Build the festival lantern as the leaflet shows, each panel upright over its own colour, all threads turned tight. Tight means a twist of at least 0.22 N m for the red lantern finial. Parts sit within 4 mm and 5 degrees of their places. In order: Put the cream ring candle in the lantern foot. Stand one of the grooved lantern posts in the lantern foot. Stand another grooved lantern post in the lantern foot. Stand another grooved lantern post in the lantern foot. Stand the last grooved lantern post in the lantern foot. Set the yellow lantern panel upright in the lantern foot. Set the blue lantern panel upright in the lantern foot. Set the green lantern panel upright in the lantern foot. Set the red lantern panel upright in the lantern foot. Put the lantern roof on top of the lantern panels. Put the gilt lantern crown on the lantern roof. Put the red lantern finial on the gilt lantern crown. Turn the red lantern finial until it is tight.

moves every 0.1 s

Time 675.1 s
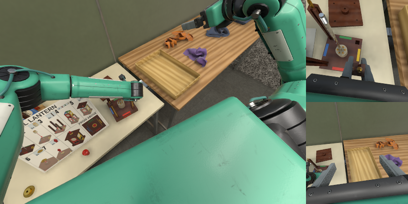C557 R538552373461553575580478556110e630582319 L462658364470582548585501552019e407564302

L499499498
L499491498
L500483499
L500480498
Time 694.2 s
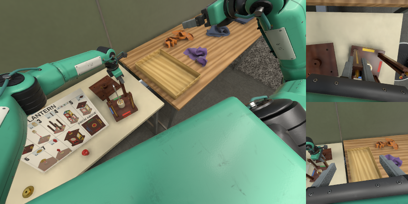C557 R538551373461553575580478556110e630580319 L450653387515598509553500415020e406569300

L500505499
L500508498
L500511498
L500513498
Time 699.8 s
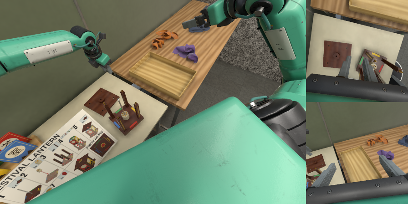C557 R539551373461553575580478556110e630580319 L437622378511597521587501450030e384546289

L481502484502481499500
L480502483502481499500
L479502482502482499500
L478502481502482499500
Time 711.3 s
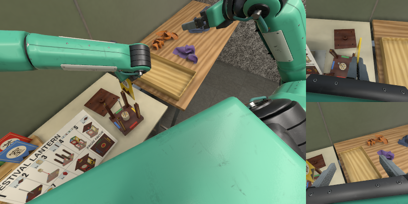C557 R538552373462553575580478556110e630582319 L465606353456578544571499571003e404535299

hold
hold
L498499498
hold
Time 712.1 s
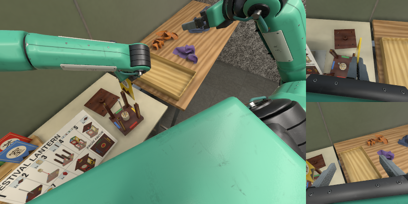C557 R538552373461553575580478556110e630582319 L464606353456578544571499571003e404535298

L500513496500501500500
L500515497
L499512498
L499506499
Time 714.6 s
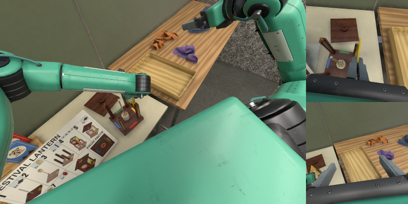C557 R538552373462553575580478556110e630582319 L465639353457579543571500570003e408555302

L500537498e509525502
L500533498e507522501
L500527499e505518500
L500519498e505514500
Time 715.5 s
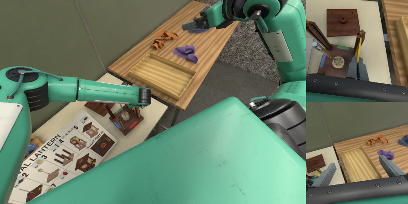C557 R538552373461553575580478556110e630582319 L465657353457579544571500570003e411566302

L499502499500500499517
hold
hold
hold
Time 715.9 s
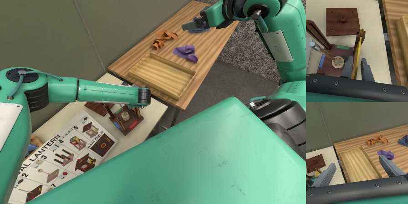C557 R538552373461553575580478556110e630582319 L465658353458580543571499570020e411567302

L500495497
L501484497
L501472497500499500500
L496461499500498500500
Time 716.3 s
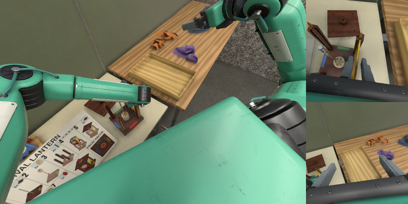C557 R538552373461553575580478556110e630582319 L465651352458580543571499571020e410563302

L488456501500497501500e489471498
L474459503500494501500
L462465503501490501500
L453475498501486500500
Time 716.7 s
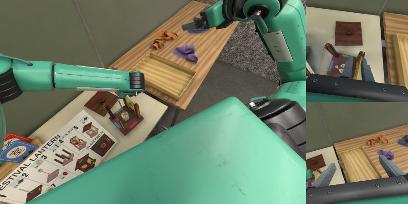C557 R538552373461553575580478556110e629582319 L454634354453579540564500577020e401551299

L448484492500484500500
L446491486500483501500e472493485
L447497482501483501500
L448501479501482501500
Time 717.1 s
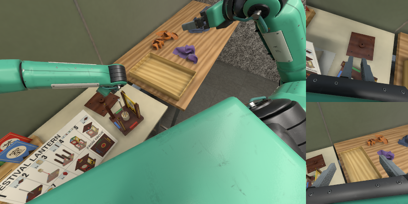C557 R538552373461553575580478556110e630582319 L432630349444578527543499590020e388548292

L449503477500482500500
L450504476499483500500
L450505475500483500500e473501478
L451505474500482500500
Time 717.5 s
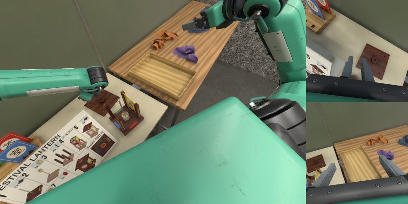C557 R539552373461553575580478556110e630583319 L409632340439578511517499598020e374549282

L452505473500483500500
L452506472500483500500
L453506472500483499500
L453506471500484499500e478502472
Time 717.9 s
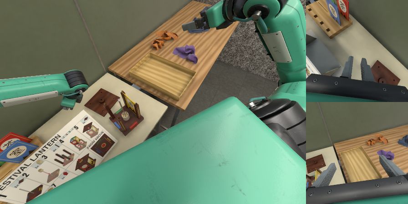C557 R539552373461553575580478556110e630583319 L388635328439579495491499600020e362552270

L454507471500484500500e479501471
L455507471500484500500e481504472
L455507470500484500500e482504471
L455508470500484500500e484504471
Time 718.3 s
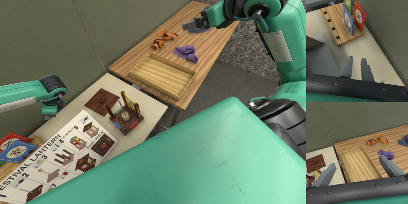C557 R539552373461553575580478556110e630583319 L368639316442579480467500594020e353552257

L455509470500484500500e486505473
L455508471500484500500
L456509470500484500500
L457510469500484500500
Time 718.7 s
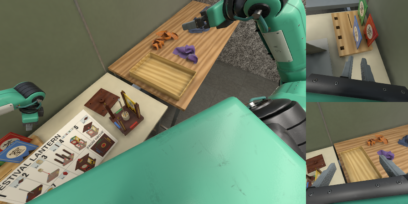C557 R539552373461553575580478556110e630583319 L348643304449579467445500584020e347554244

L457508469500484500500
L458508469500483500500
L460509469500483500500e495504483
L466507473500486501500
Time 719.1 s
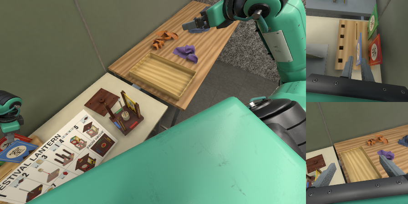C557 R539552373461553575580478556110e630583319 L329647291459579455426500567020e344557234

L474504479500489501500
L486502488500494500500
hold
hold
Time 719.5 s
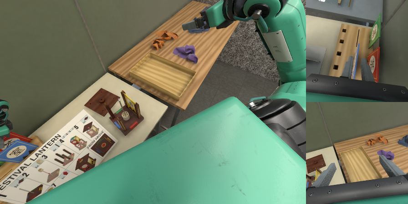C557 R539552373462553575580478556110e630583319 L322648285464579450419500559020e343558231

hold
hold
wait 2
L501499500
hold
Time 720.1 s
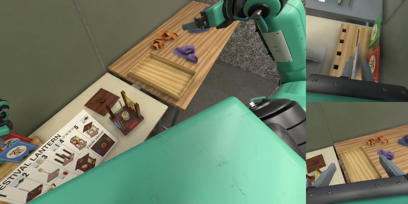C557 R539552373462553575580478556110e630583319 L322648285464579451419500559020e343558231

hold
hold
L499509498500500500510
L497519497499500500500
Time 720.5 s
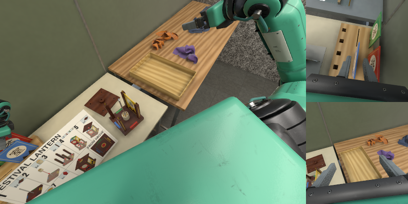C557 R539552373462553575580478556110e630583319 L321651285464579450419500559030e343558232

L496524496
L496523496
L498521496
L498518496
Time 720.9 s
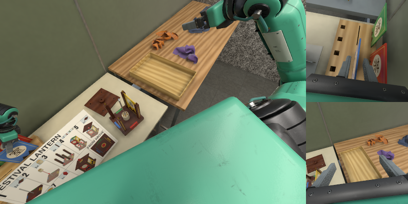C557 R539552373462553575580478556110e630583319 L320661284464578450419501559030e344564234

L499510497
L500503498
hold
hold
L501499500500499500470
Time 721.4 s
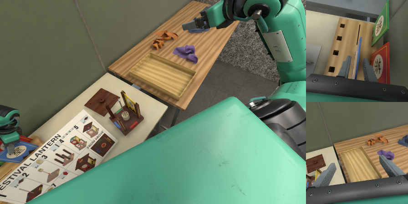C557 R539552373462553575580478556110e630583319 L320663283464579450419500559030e345565234

hold
L500499499
hold
hold
hold
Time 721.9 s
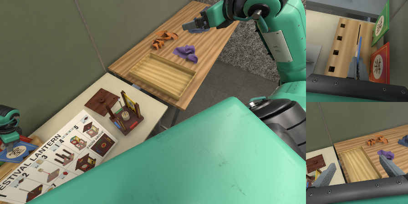C557 R539552373462553575580478556110e630583319 L320663284464579449419501558003e345565235

L501491499
L501478499
L503466502500502500500e497481494
L508460507500505500500e498477498
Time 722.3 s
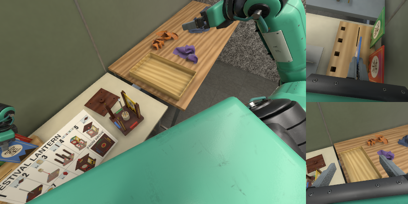C557 R539552373462553575580478556110e630583319 L320655284464579450419500559003e344561232

Re499500500 L518462516500510500500e500481503
L528469526500515500500
L536475531500518500500
L540478532500519500500
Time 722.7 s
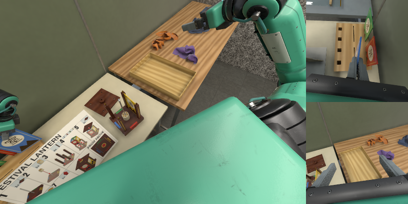C557 R539553373462553575580478556110e630584319 L331642295454579459434500575003e344554235

L541482531500518500500
L542485530500518500500e509491526
L543486531500519500500e511491529
L544486531500519500500e512492529
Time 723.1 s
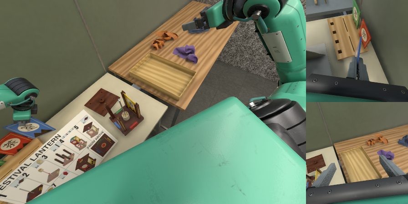C557 R539552373462553575580478556110e630583319 L350634309444579474458500591003e348550245

L544485531500519500500e514492530
L544485531500519499500e514492528
L544485530500519499500e515492527
L544484530501518500500e517490528
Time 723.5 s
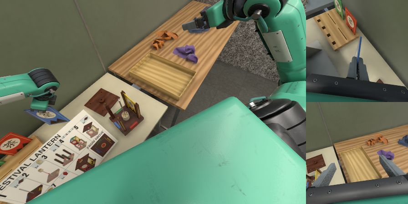C557 R539552373462553575580478556110e630583319 L370628322439579491486501599003e354545257

L544485529501518500500e519491529
L545483527500519500500
L546483521500519500500
L548483515500519500500
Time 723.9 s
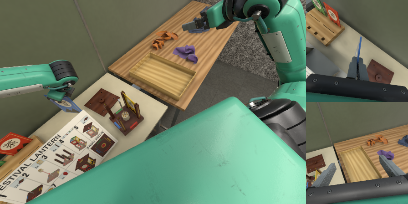C557 R539552373462553575580478556110e630583319 L390621334439579508514500599003e362542268

L550483508501519500500
L552483501501519500500e518486517
L552484495500518500500
L552485491500518500500
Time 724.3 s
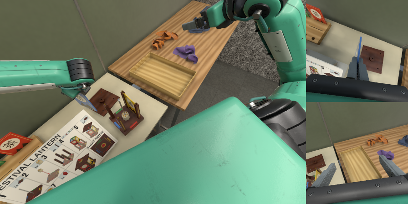C557 R539552373462553575580478556110e630583319 L413613336444579526542500591003e370536276

L553486490500518500500
L553486490500518499500
L548488490499517499500
L540490492499515500500e518491513
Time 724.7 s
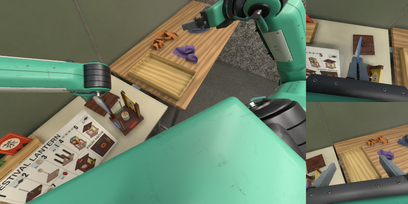C557 R539552373462553575580478556110e630582319 L436608332453579540565500576003e378533283

L527493495500510500500e513492509
L511496497
hold
hold
